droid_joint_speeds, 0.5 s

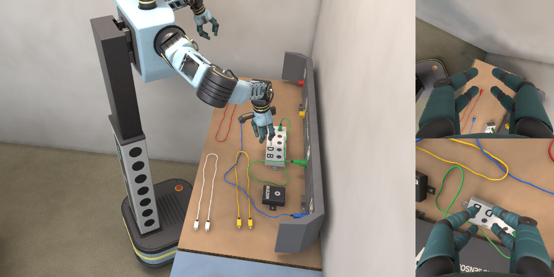R joints 28 98 -59 128 69 -57 -43, 337 -391 121, 13 -4 -99, 14 99 -2, 22, tips 19 -19 131, 19 19 131, -19 20 131, -19 -20 131. L joints 16 56 -15 138 -130 101 37, 421 257 249, 41 1 -91, 90 -17 40, 22, tips 19 19 131, 19 -19 131, -19 -19 131, -19 19 131. Torso joints 842. Base. Camera -302 -1285 1062, 31 68 -66, 91 -42 -2

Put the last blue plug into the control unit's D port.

[0.01, -0.79, -0.12, 0.18, -0.82, -0.51, -0.32, 0.80, 0.000, 0.000, 0.000, 0.000, 0.000, 0.000, 0.000, 0.000, 0.000, 0.000, 0.000, 0.000, 0.00, 0.00, 0.00, 0.00, 0.00, 0.00, 0.00, 0.80, 0.000, 0.000, 0.000, 0.000, 0.000, 0.000, 0.000, 0.000, 0.000, 0.000, 0.000, 0.000, -0.001, 0.000, 0.000, 0.000]
